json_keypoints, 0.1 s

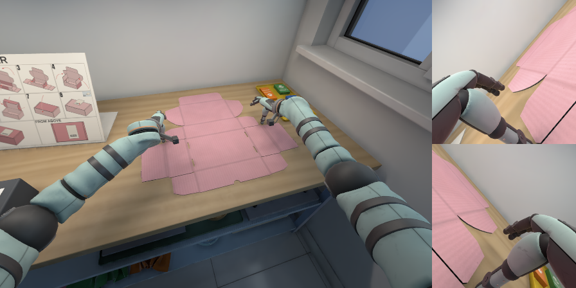R 801 -276 830, 40 14 -91, 86 30 42, 81, tips 13 -8 104, 18 87 105, 3 87 105. L 731 117 831, 42 -1 -91, -91 1 -42, 81, tips 12 8 104, 18 -87 105, 3 -87 105. Base. Head -7 33. Camera 201 -11 1283, 69 -10 -72, -12 -99 3
{"right": {"points": [753.4, -293.7, 939.2, 758.1, -291.5, 809.2, 844.2, -261.5, 851.8], "thumb": [12.5, -8.0, 104.0], "index": [17.8, 87.3, 104.9], "middle": [3.4, 87.3, 105.2]}, "left": {"points": [680.6, 118.0, 939.5, 685.7, 117.3, 809.5, 776.9, 116.2, 851.9], "thumb": [12.4, 8.4, 103.9], "index": [17.8, -87.1, 105.0], "middle": [3.5, -87.1, 105.2]}, "base": [0.0, 0.0, 0.000], "head": [-0.122, 0.577]}

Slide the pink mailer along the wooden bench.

{"right": {"points": [742.2, -287.5, 938.1, 746.8, -285.4, 808.1, 833.0, -255.4, 850.6], "thumb": [12.7, -8.4, 104.2], "index": [17.8, 87.3, 105.1], "middle": [3.4, 87.7, 105.3]}, "left": {"points": [672.9, 110.8, 937.9, 677.8, 110.2, 807.9, 769.0, 109.1, 850.3], "thumb": [13.0, 7.8, 104.2], "index": [17.7, -87.3, 105.1], "middle": [3.5, -87.3, 105.2]}, "base": [-0.1, 0.0, 0.000]}
